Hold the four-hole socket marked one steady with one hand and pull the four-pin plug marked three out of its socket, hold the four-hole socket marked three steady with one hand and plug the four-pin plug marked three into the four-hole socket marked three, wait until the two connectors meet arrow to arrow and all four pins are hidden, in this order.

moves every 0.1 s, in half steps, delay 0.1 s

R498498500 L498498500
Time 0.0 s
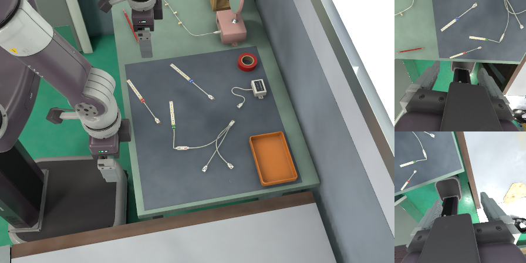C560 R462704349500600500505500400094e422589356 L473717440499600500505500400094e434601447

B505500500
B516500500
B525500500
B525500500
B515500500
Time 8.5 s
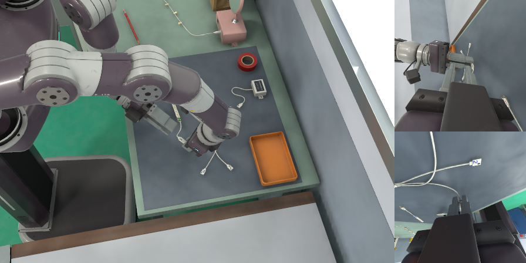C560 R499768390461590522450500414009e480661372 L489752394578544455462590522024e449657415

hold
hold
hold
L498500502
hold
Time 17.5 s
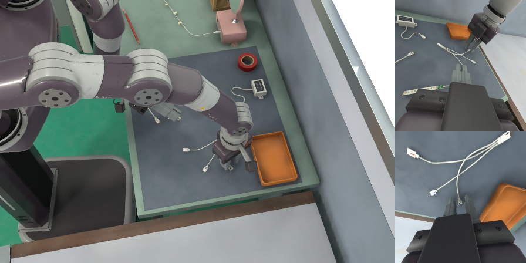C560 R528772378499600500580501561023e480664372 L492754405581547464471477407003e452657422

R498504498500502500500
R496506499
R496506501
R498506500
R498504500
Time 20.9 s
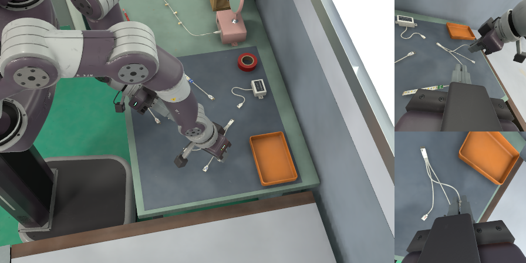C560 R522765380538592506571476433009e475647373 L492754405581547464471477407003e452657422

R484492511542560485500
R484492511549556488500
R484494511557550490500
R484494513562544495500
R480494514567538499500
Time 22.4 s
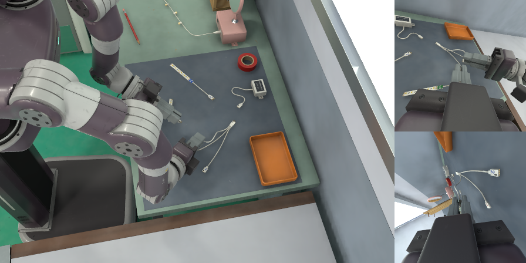C560 R507761393546536581466591478009e476670347 L492753402581547464471477407003e451657420

R478502516529480528500 L501496492
R482502513519482517500 L499498494
R487500508510490509500 L497498496
hold
L498498502
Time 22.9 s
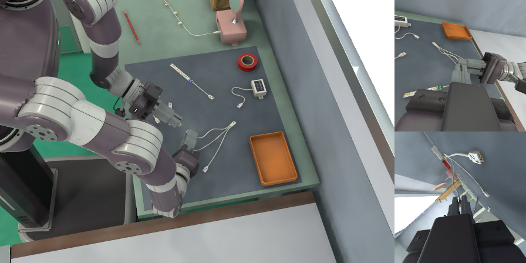C560 R502761396526521594448585495009e475681344 L493753400581547464471478407003e450656418

hold
hold
hold
R500498502
R501498504 L498498502
hold
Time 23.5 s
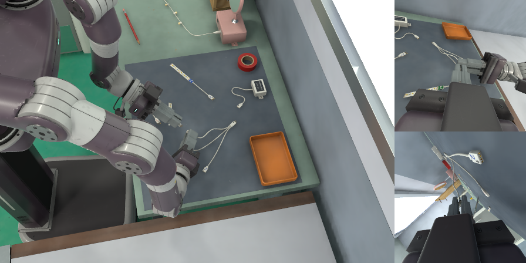C560 R502761396526521594448585495009e475681344 L493753400581547464471478407003e450656418

hold
hold
L505512503
L511526502
L512522500
L510510498
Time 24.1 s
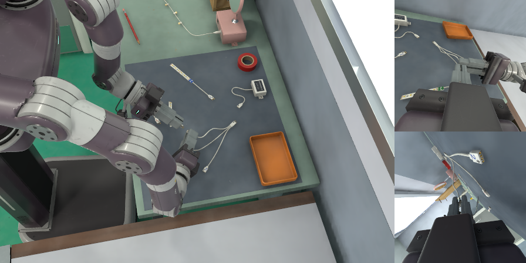C560 R502761396526522594448585495009e475681344 L494756400581547464471477407003e451659418

L506502499
hold
hold
L500500500
L502500500
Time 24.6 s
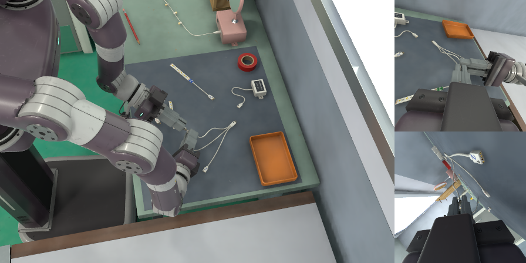C560 R502761396526521594448585495009e475681344 L496757399581547464471477407003e452661419

L502500500
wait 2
L502500500
L504502499
L506502499
L508504497
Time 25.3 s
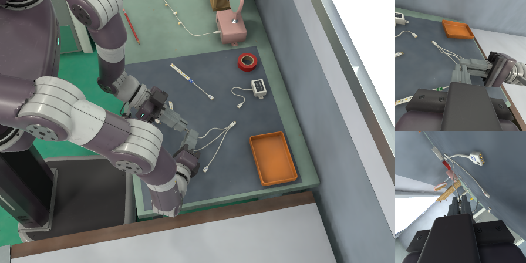C560 R502761396526522594448585495009e475681344 L496758399581547464471477407003e452661419

L510504496
L510504496
R492496503502498500500
hold
hold
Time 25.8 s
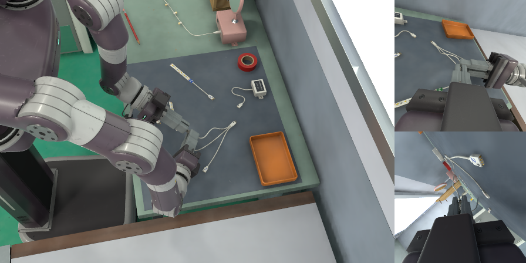C560 R503761396527522594448585495009e475681344 L498759398581547464471477407003e452662419

L500498502
L496496503
R494496503 L496496503
L496496503
L496496503
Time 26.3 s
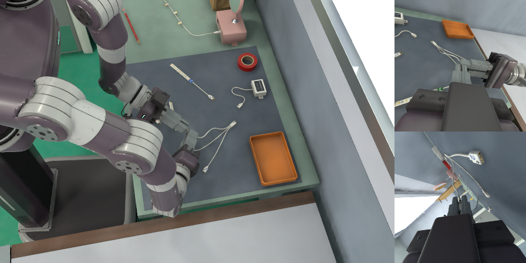C560 R502761396526521594448585495009e475681344 L497758399581547464471477407003e452662419

hold
hold
R500498500500500500520
hold
hold
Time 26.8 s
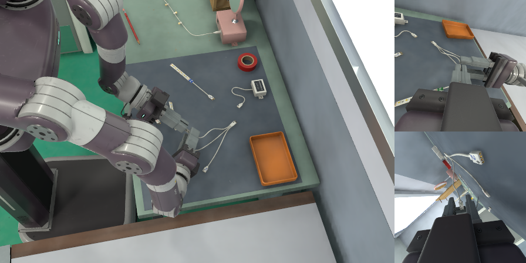C560 R502761396526521594448585495030e475681344 L497758399581547464471477407003e452661419

hold
R494496491
R488490467
R483474450
R482452442
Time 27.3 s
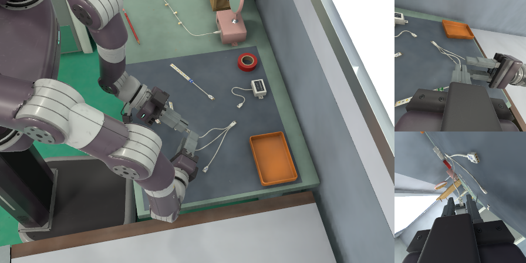C560 R501760391526521594448585496029e475680341 L497758399581547464471477407003e452661419

R485438448 L498500500506504497500
R487436460 L496502501515510493500
R489442473 L496506499527516489500
R493454481 L496508499536522486500
R496470489 L495510497540524483500
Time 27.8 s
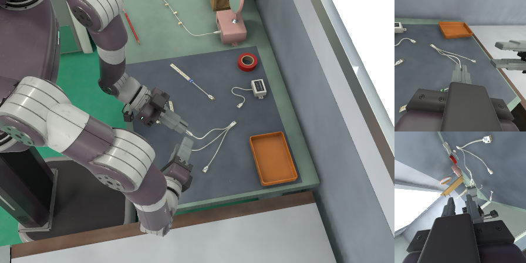C560 R497745380527521594448585495029e473665330 L497759398580547463462494408003e452662418

R497484496 L495510497540526483500
R498494500 L495510497540526483500
L493512497542526485500
L493514497540524485500
L495514497534522486500
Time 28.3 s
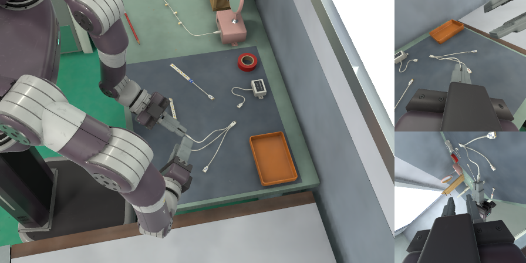C560 R497742378526521594448585496029e472662328 L496763397579549462443534426003e452665418

L496514499528518487500
L496514499521514490500
L496510501513508496500
hold
hold
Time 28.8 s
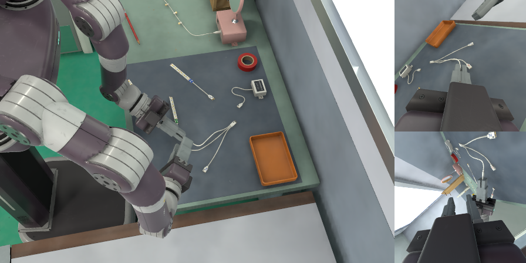C560 R497742378526521594448585496029e472662328 L495767396578550462438553443003e452668417

L498498500
L498498500500502498500
hold
L498498502500500500500
L498498502500500500524
